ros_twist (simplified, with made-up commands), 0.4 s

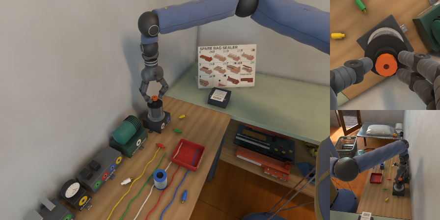R 884 -27 202, 0 0 -100, 55 84 0, 38, tips 0 -31 176, 15 29 178, -15 29 178. Camera 399 528 725, 46 -61 -64, -82 -57 -5

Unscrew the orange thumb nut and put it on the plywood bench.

twist: {linear: {x: -0.001, y: 0.004, z: -0.001}, angular: {x: -0.01, y: 0.00, z: -1.66}}
gripper: {position: 0.028}
thumb: {thumb_x: 0.000, thumb_y: 0.010, thumb_z: 0.001}
index: {index_x: 0.000, index_y: -0.013, index_z: 0.000}
middle: {middle_x: 0.000, middle_y: -0.012, middle_z: 0.000}
